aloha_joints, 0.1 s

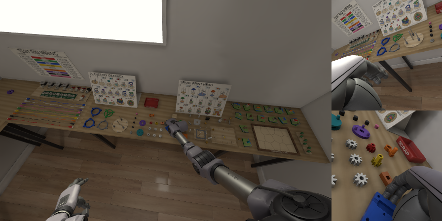R joints 25 0 39 12 -28 -18, 570 -256 15, 0 0 -100, 99 16 0, 53, tips 15 13 125, 24 81 125, 5 81 125, -14 81 122, -34 75 109. L joints -19 19 133 11 -76 14, 369 320 271, 0 0 -100, -100 0 0, 96, tips 15 12 123, 26 -105 124, 5 -106 125, -16 -106 122, -40 -102 103. Torso joints 762. Base. Head -28 58. Camera 221 -32 961, 47 -25 -85, -47 -88 0
[-0.332, 0.337, 2.328, 0.191, -1.328, 0.236, 1.00, 0.015, 0.012, 0.123, 0.026, -0.105, 0.124, 0.005, -0.106, 0.125, -0.016, -0.106, 0.122, -0.040, -0.102, 0.103, 0.430, 0.005, 0.688, 0.214, -0.489, -0.312, 0.55, 0.015, 0.013, 0.125, 0.024, 0.081, 0.125, 0.005, 0.081, 0.125, -0.014, 0.081, 0.122, -0.034, 0.075, 0.109, 0.762, 0.000, 0.000, 0.000, -0.488, 1.013]

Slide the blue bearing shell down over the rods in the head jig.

[-0.334, 0.336, 2.329, 0.191, -1.328, 0.236, 1.00, 0.015, 0.012, 0.123, 0.026, -0.105, 0.124, 0.005, -0.106, 0.125, -0.016, -0.106, 0.122, -0.040, -0.102, 0.103, 0.330, 0.017, 0.904, 0.151, -0.599, -0.209, 0.40, 0.016, 0.030, 0.123, 0.023, 0.070, 0.125, 0.005, 0.077, 0.125, -0.013, 0.077, 0.122, -0.034, 0.075, 0.109, 0.762, 0.000, 0.000, 0.000, -0.487, 1.013]
